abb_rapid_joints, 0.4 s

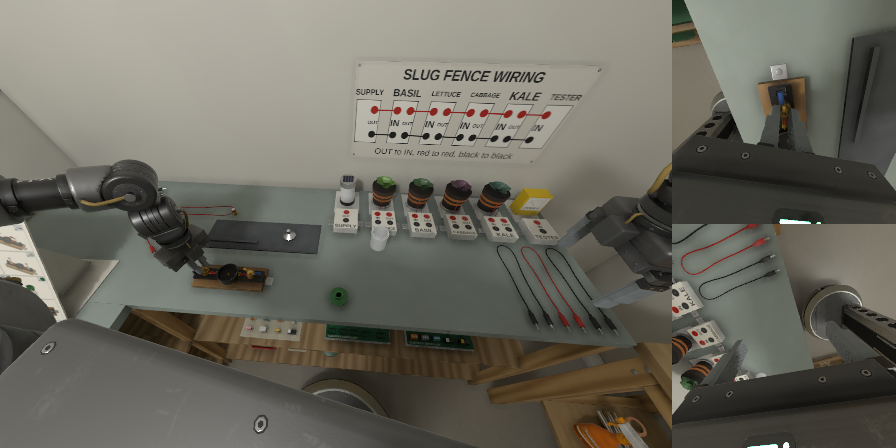R joints 137 49 -127 124 -75 25 -116, 428 -354 271, 0 0 -100, -100 -7 0, 110. L joints 96 77 -113 123 -75 -8 34, 353 471 60, 0 0 -100, 98 -20 0, 12. Torso joints 773. Base. Camera 126 19 617, 64 16 -75, 24 -97 0
T_ROB_R: MoveAbsJ [137.0,49.4,-126.5,123.6,-75.1,24.9,-116.0], vmax, fine, tool0;
T_ROB_R: g_MoveTo 110.0;
T_ROB_L: MoveAbsJ [96.0,76.6,-112.6,123.1,-75.1,-7.8,33.8], vmax, fine, tool0;
T_ROB_L: g_MoveTo 12.5;
Set_torso [773.0];
Set_base [0.0,0.0,0.0];

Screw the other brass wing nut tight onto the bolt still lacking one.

T_ROB_L: MoveAbsJ [95.8,76.6,-112.4,123.1,-75.2,-7.8,37.8], vmax, fine, tool0;
T_ROB_L: g_MoveTo 42.1;
